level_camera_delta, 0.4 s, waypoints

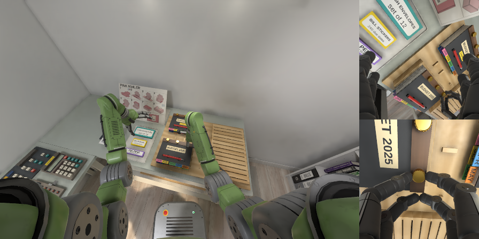R 73 722 383, 0 100 0, 13 0 99, 17, tips 18 -17 147, 18 17 147, -18 7 143, -18 -7 143. L -246 605 456, 28 93 25, 71 -37 60, 126, tips 18 74 147, 18 -74 147, -18 -74 147, -18 74 147. Base. Camera 840, 0 77 63, 100 0 0

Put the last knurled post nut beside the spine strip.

R497498513500415499509t500495500i500505500m500510501r500491501 L500500500500499500500 B500500500
